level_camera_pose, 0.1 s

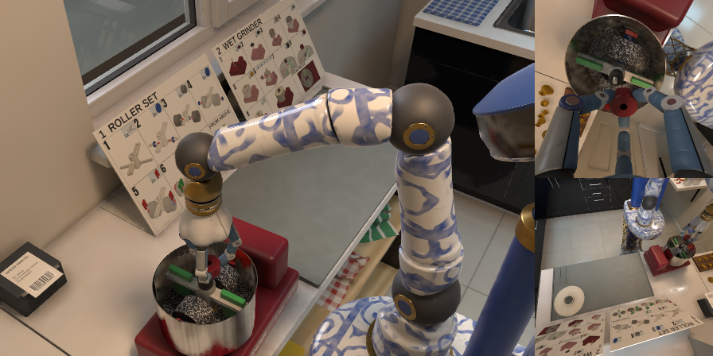R -98 835 683, 0 100 -1, 79 -1 -61, 31, tips 0 -22 145, 19 11 146, -22 13 146. Base. Camera 1961, 1 67 74, 100 -1 0
R476709421500600499579499439031t500500500i500500500m500500500 B500500500

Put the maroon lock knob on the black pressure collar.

R474710423500600498579498439016t499524487i468483478m535480475
